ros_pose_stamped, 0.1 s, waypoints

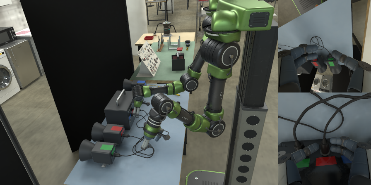R 588 -86 65, 18 6 -98, -5 100 5, 25, tips 0 -22 127, 12 21 130, -12 21 129. L 367 393 262, 13 -28 -95, 44 88 -20, 32, tips 0 25 130, 12 -24 130, -12 -24 130. Base. Camera 165 1146 983, 26 -83 -49, -96 -24 -10
right_pose: {position: {x: 0.5876, y: -0.0856, z: 0.0646}, orientation: {x: -0.021, y: 0.995, z: 0.029, w: 0.092}}
right_gripper: {position: 0.0253}
right_thumb: {thumb_x: 0.0000, thumb_y: -0.0217, thumb_z: 0.1270}
right_index: {index_x: 0.0115, index_y: 0.0208, index_z: 0.1298}
right_middle: {middle_x: -0.0115, middle_y: 0.0206, middle_z: 0.1293}
left_pose: {position: {x: 0.3671, y: 0.3928, z: 0.2624}, orientation: {x: 0.214, y: 0.964, z: -0.124, w: 0.095}}
left_gripper: {position: 0.0322}
left_thumb: {thumb_x: 0.0000, thumb_y: 0.0254, thumb_z: 0.1297}
left_index: {index_x: 0.0115, index_y: -0.0240, index_z: 0.1304}
left_middle: {middle_x: -0.0115, middle_y: -0.0237, middle_z: 0.1305}
base: {forward: 0.0000, left: 0.0000, turn_left: 0.000}

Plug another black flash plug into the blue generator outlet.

right_pose: {position: {x: 0.5288, y: -0.1469, z: 0.1353}, orientation: {x: -0.021, y: 0.995, z: 0.029, w: 0.092}}
right_gripper: {position: 0.0328}
right_thumb: {thumb_x: 0.0000, thumb_y: -0.0248, thumb_z: 0.1291}
right_index: {index_x: 0.0115, index_y: 0.0239, index_z: 0.1301}
right_middle: {middle_x: -0.0115, middle_y: 0.0238, middle_z: 0.1296}
left_pose: {position: {x: 0.3694, y: 0.2736, z: 0.2182}, orientation: {x: 0.399, y: 0.906, z: -0.116, w: 0.074}}
left_gripper: {position: 0.0317}
left_thumb: {thumb_x: 0.0000, thumb_y: 0.0254, thumb_z: 0.1298}
left_index: {index_x: 0.0115, index_y: -0.0232, index_z: 0.1304}
left_middle: {middle_x: -0.0115, middle_y: -0.0235, middle_z: 0.1306}
base: {forward: -0.0004, left: 0.0001, turn_left: 0.000}
